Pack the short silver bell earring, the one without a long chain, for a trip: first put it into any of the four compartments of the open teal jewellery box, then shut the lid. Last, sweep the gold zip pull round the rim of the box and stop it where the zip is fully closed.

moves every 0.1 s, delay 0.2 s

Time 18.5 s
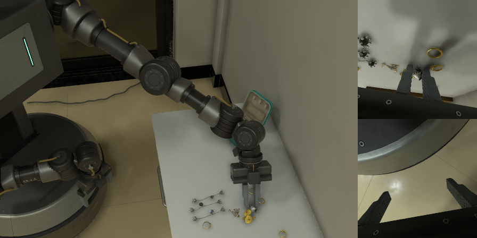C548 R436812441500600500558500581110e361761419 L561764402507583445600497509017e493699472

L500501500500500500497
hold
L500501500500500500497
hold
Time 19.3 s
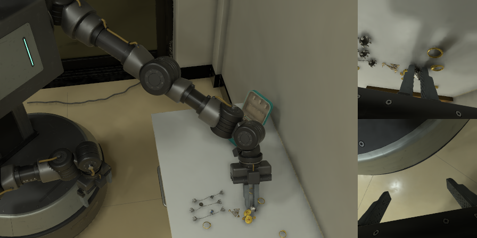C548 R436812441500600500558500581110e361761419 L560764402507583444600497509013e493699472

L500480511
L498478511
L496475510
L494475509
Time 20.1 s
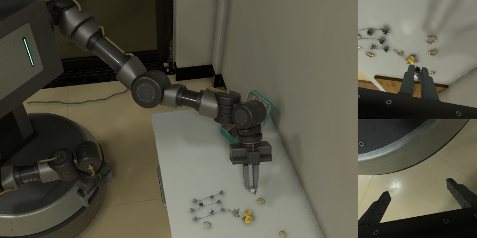C548 R436812441500600500558500581110e361761419 L559749408508583445600497509013e486711470

hold
hold
Le504498505
Le509495510
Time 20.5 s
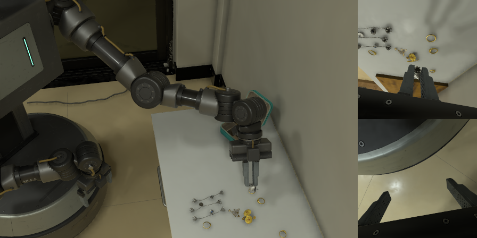C548 R436812441500600500558500581110e361761419 L559747409507583444600497509013e486711470

Le512493513
Le514490514
Le515488515
Le515485515
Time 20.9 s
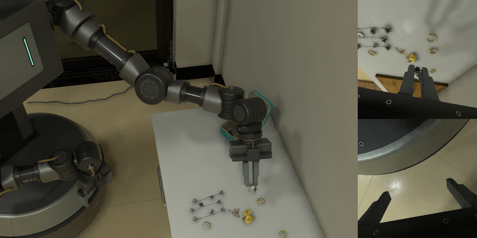C548 R436812441500600500558500581110e361761419 L559747409508583445600497509013e489709473

Le515484514
L500499500e514482512
Le513481511
Le512478509
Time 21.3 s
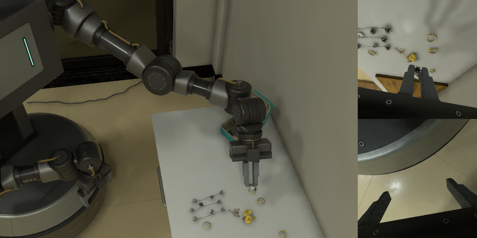C548 R436812441500600500558500581110e361761419 L559747409508583445600497509013e494704478

Le510479506
Le508479504
Le507478502
Le505479498
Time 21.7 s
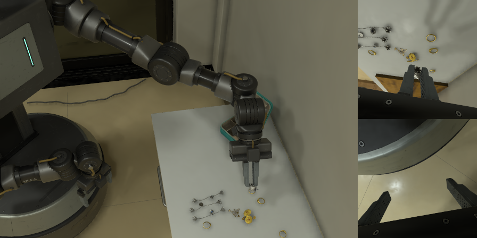C548 R436812441500600500558500581110e361761419 L559747409507583445600497509013e499696482

Le504479497
L499498508503504498500e504485501
L498498521507508495500e504497508
L497497530509512494497
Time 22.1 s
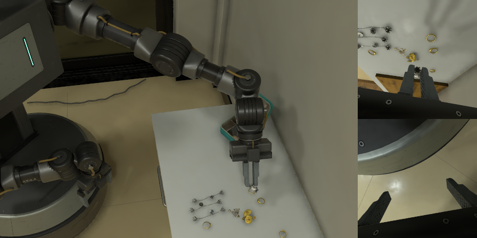C548 R436812441500600500558500581110e361761419 L559747409507583444600497509013e501688481

L496498533510514494500
L496497534510514494500
L496497534511514495497
L498498523507510497500
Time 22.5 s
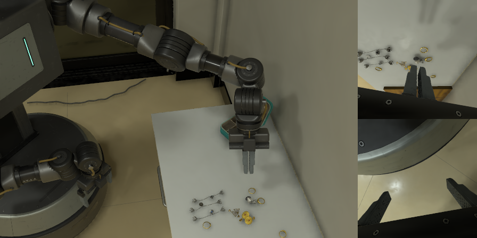C548 R436812441500600500558500581110e361761419 L558746421506589454599488491005e504687487

L499498510
L499500502501501500500
hold
L500499499
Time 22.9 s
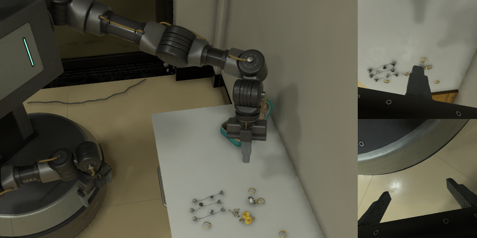C548 R436812441500600500558500581110e361761419 L557745429505592461597486479000e505687491

hold
hold
L500500499500498500507
L500501496501491502500
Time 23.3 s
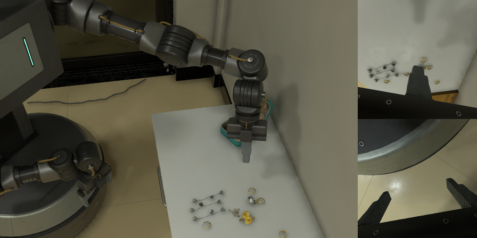C548 R436812441500600500558500581110e361761419 L557745428505592461597486479000e505686490

L500502492502483504509
L500502489503478504500
L500502489503476504505
L499503489502476503500
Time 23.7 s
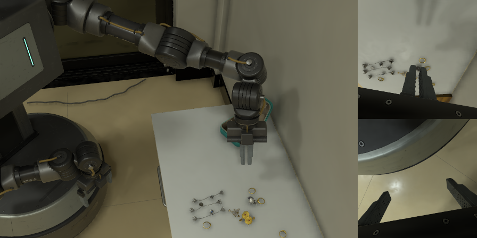C548 R436812441500600500558500581110e361761419 L557746426508593464599490495008e504687489

L500503489502476503505
L500503489501476503500
L500502489501477502504
L500502489501477502500
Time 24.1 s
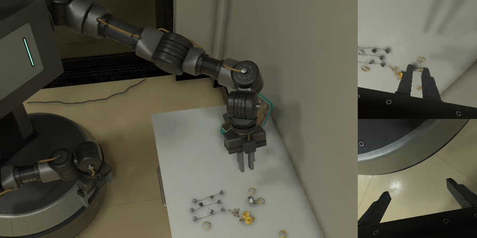C548 R436812441500600500558500581110e361761419 L557747422514595471596494528018e502688484

L500502489500476501505
L500502489500476501500
L500503490499476501504
L500503489499476500500
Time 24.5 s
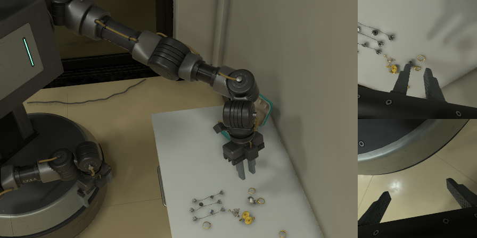C548 R436812441500600500558500581110e361761419 L557748418521595477581496558027e500689479

L499503489499476499505
L500503489499477499500
L500503489498477499504
L500502490497476499500
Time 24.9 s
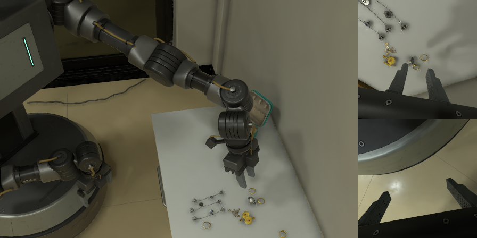C548 R436812441500600500558500581110e361761419 L557749413527595484557497582036e497691474

L499502490497478498500
L500501493498486498500
hold
L500500500500499500500
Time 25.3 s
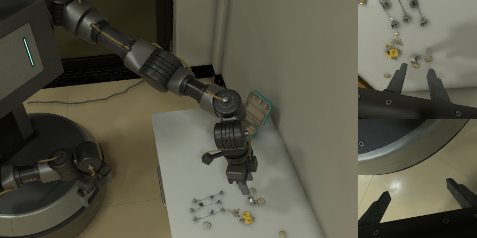C548 R436812441500600500558500581110e361761419 L557750409533594490529500596040e494693470

hold
hold
L504509497500499500497
L508519495499498500500
L510523494499498500500
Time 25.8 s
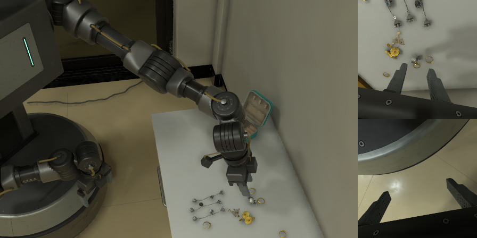C548 R436812441500600500558500581110e361761419 L557750409533594491526500596040e494693469

L510521495499498500497
L507517496e492498489
L503515498500500499497
L503514499
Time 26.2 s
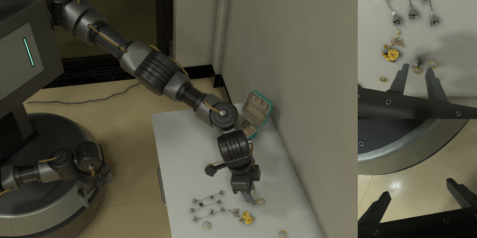C548 R436812441500600500558500581110e361761419 L560759407532594491523501597034e491689464

L502512499500500499497
L500507500
hold
L501500500
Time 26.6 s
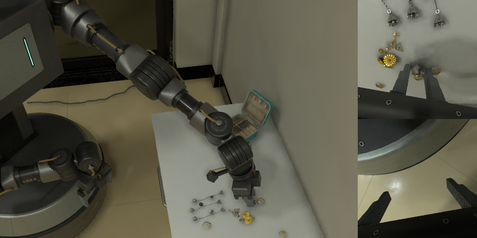C548 R436812441500600500558500581110e361761419 L561764406533594491523501597028e488692461

hold
hold
L500500500500500500497
hold
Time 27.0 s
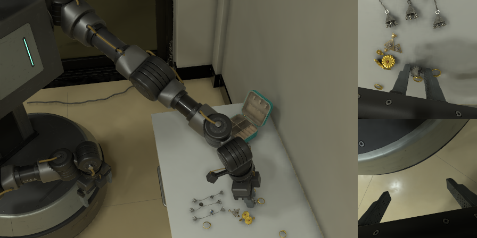C548 R436812441500600500558500581110e361761419 L561765406533594491523501597028e488692461

hold
hold
L500500500500500500497
hold
hold
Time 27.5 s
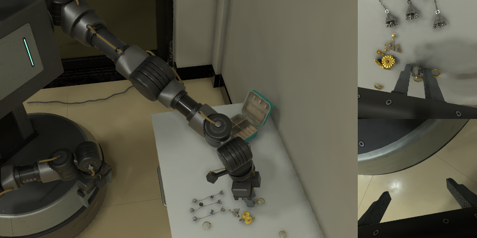C548 R436812441500600500558500581110e361761419 L561765406533594491523501597025e488692461

hold
L499494500e503503507
L497490504
L495488509
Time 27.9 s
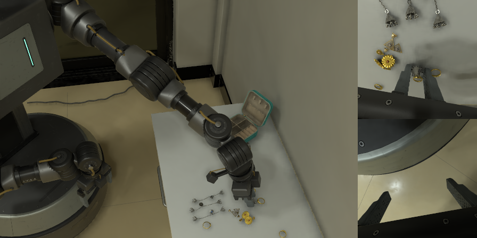C548 R436812441500600500558500581110e361761419 L561765406533594491523501597024e488692461

L492490513
L492489514
L493490514
L496494509
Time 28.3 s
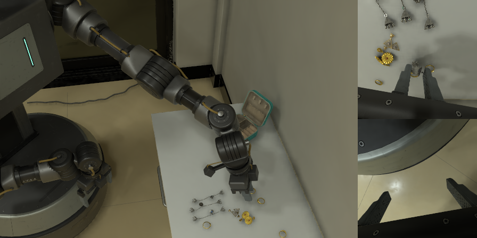C548 R436812441500600500558500581110e361761419 L559761409533594491523501597024e492698469

L498498504
hold
hold
hold
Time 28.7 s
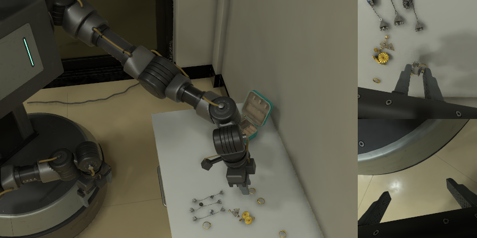C548 R436812441500600500558500581110e361761419 L558758413533594491523501597024e493702473

hold
hold
Le503491499
Le505482496
L500499500e506478496
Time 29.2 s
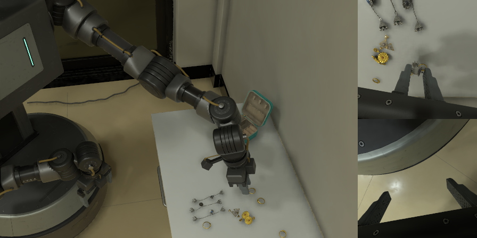C548 R436812441500600500558500581110e361761419 L558758413533594491523501597024e493702473

Le504479494
Le503479493
Le501479491
Le499481490
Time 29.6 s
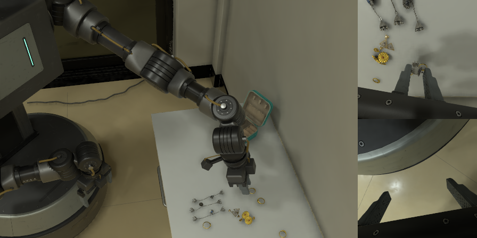C548 R436812441500600500558500581110e361761419 L558758413533594491523501597024e495695472

L499497505500502501500e501486497
L499492517501506501500
L499487528502509502500
L498485536503512503500
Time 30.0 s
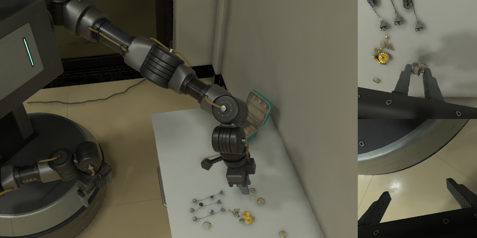C548 R436812441500600500558500581110e361761419 L557758413533594491523501597024e495688469

L497484539503513503500
L498485541502514503500e518493544
L498488543502514503500e519481548
L496490546503515504500e517477551
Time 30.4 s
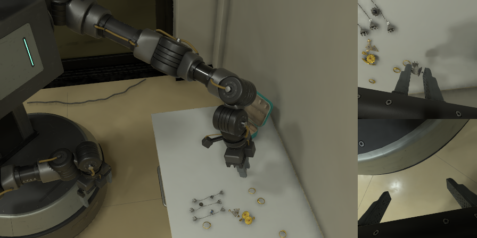C548 R436812441500600500558500581110e361761419 L557752426529595489539499592024e502689483

L494493547503515504500e513482550
L496494547502516504500e509485550
L497494547501516503500e507482550
L497494547501517503500e504478549
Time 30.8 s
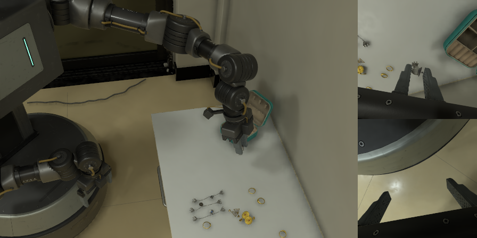C548 R436812441500600500558500581110e361761419 L556748444523597487556498583024e509682503

L496495544501516503500e501480544
L496496537501513503500e498484535
L497497526500509502500e499490524
L499498512e499495512
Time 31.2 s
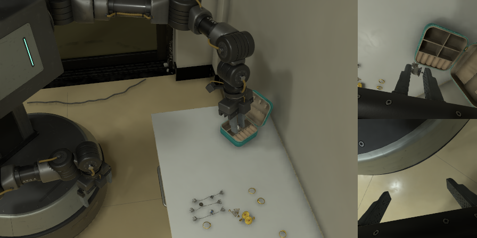C548 R436812441500600500558500581110e361761419 L554746463516598485574499568024e511675523

Le500498503
hold
L500499500
hold
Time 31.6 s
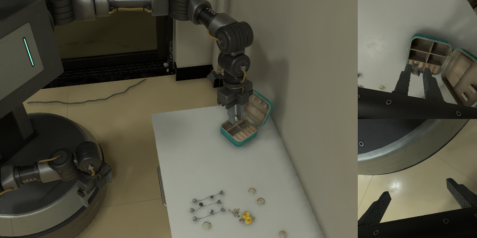C548 R436812441500600500558500581110e361761419 L554745470513598483579500562024e510672530

hold
L501509500
L502518499e501503496
L502522500e501503497
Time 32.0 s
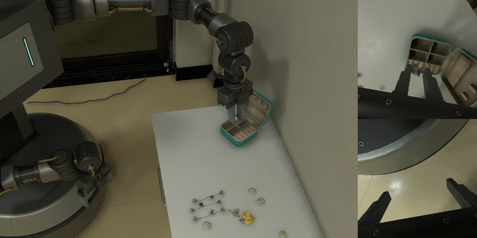C548 R436812441500600500558500581110e361761419 L554745470513598483579500562024e510672530

L502518500
L500514500
L500511500
L500511500
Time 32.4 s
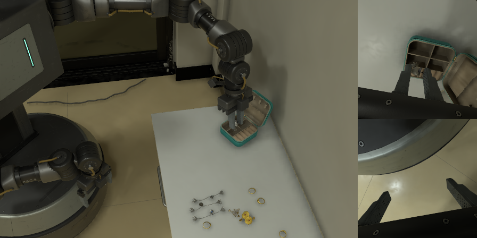C548 R436812441500600500558500581110e361762419 L555753470513598484579500562024e510674528

L500511500
L500507500
hold
hold
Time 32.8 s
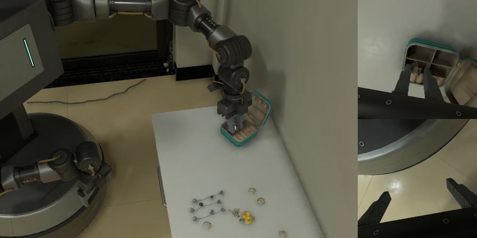C548 R436812441500600500558500581110e361762419 L555757470513598484579500562024e510676528

L500499500500500500507
hold
hold
L500500500
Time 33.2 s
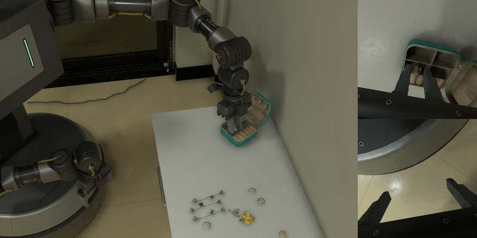C548 R436812441500600500558500581110e361762419 L555758470513598484579500562024e510677528

L500498500
L500490500
L500481500500500500515
L501474502
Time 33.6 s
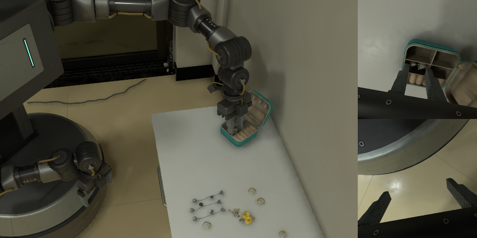C548 R436812441500600500558500581110e361762419 L555758470513598484579500562031e510676528

L502471504499500499524
L503470505e500481508
L503470506499500499531e499476509
L504471507499500499500e498475511
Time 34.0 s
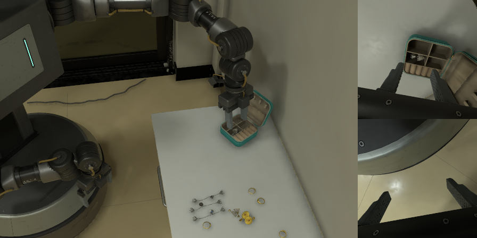C548 R436812441500600500558500581110e361762419 L555749471513598483579500562060e510672530

L504471508498500499527e497478512
L504473507498500499500e497479509
L504476507499500499500e497481507
L502485504e498487503
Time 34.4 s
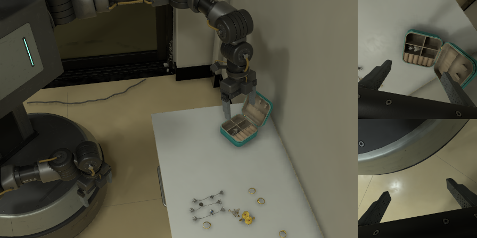C548 R436812441500600500558500581110e361761419 L557737473515597481579500562105e509662534

Le499494502
hold
L500500500
hold
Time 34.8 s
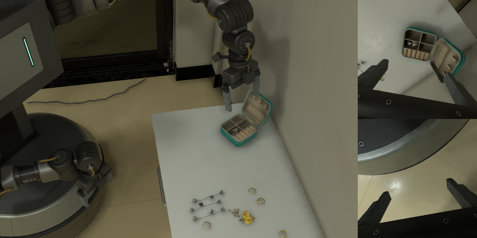C548 R436812441500600500558500581110e361761419 L558730475516597480579500562110e509657536

L506499505
L516499514
L523503522
L525509523
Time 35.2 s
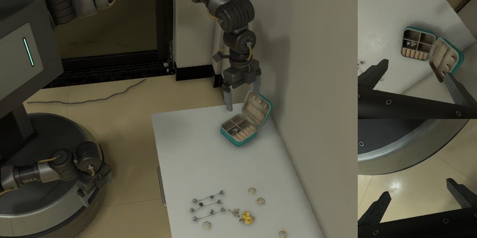C548 R436812441500600500558500581110e361761419 L558730476516597480579500562110e509657536

L519517517
L508524507500500499500
L494522496
L483512487
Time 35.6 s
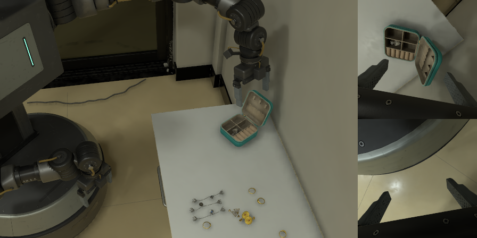C548 R436812441500600500558500581110e361761419 L568735484515597480579500562110e509659535

L477503482
L474500480
L475501481e500499500
L476500481e500497499
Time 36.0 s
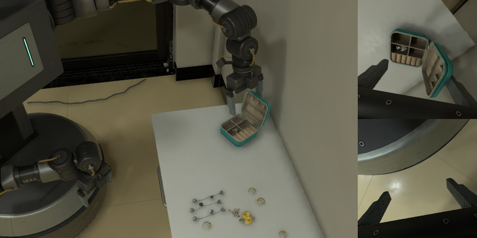C548 R436812441500600500558500581110e361761419 L561739479516597480579499562110e509663537

L477501481e500497498
L478503483e501502496
L484507486501501501500e502505492
L493512491502500502500e503506488
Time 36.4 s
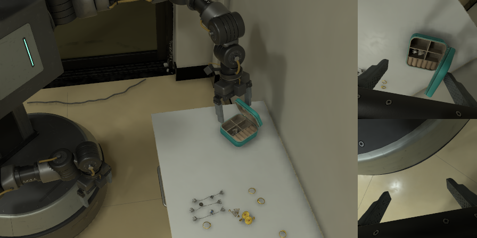C548 R436812441500600500558500581110e361761419 L551740471517597480579499562110e509662537

Re500503500 L506514497505500505500e504502474
L521510503509500508500e504491455
L528505505512500510500e503490438
L528501505512500509500e499493428
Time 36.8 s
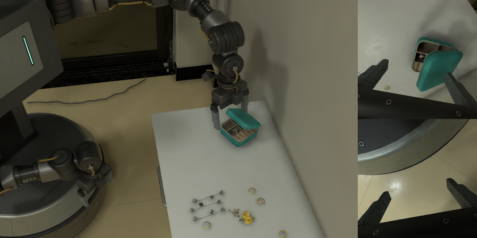C548 R436812441500600500558500581110e361760419 L549744469513598483579500562110e510663531

L522500504510500507500e496499432
L514500503
hold
hold
